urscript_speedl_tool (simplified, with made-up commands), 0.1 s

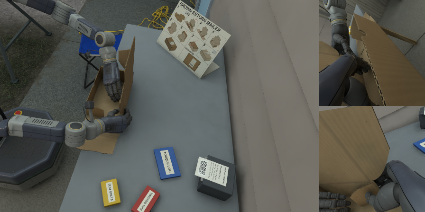R -39 791 591, 13 44 89, 99 -1 -14, 10, tips 14 37 122, 21 61 125, 4 62 125, -12 63 122, -28 58 109. L -73 830 728, 45 89 -8, 11 4 99, 89, tips 9 6 124, 16 -98 125, 4 -98 125, -12 -98 122, -28 -99 105. Base. Camera 1663, 12 77 62, 99 -15 0

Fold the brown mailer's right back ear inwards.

right: speedl(in_tool([-0.010, -0.012, -0.019, 0.43, -0.16, -0.25]), a=5)
right: rq_move(226)
right: set_thumb([0.000, 0.000, 0.000])
right: set_index([0.001, 0.021, 0.003])
right: set_middle([0.000, 0.020, 0.003])
right: set_ring([0.000, 0.017, 0.000])
right: set_little([0.000, 0.013, 0.000])
left: speedl(in_tool([0.000, 0.000, 0.000, 0.00, 0.00, 0.00]), a=5)
left: rq_move(24)
left: set_thumb([0.000, 0.000, 0.000])
left: set_index([0.000, 0.000, 0.000])
left: set_middle([0.000, 0.000, 0.000])
left: set_ring([0.000, 0.000, 0.000])
left: set_little([0.000, 0.000, 0.000])
set_base([0.001, 0.002, 0.01])
